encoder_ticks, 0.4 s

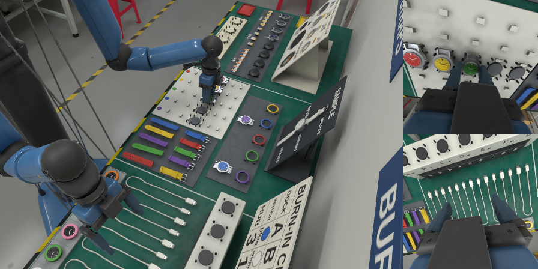R joints 2 10 122 0 -110 0, 527 -227 191, 39 0 -92, -2 -100 0, 94. L joints 29 5 100 0 -106 -25, 419 402 28, 0 0 -100, 7 -100 0, 41. Torso joints 702. Camera 796 -383 858, -29 56 -78, 88 48 2
2066,2167,3438,2052,798,2043,94,2375,2110,3186,2047,847,1767,41,702

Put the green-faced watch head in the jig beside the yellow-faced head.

2067,2167,3437,2052,798,2043,94,2359,2115,3201,2047,827,1783,41,702
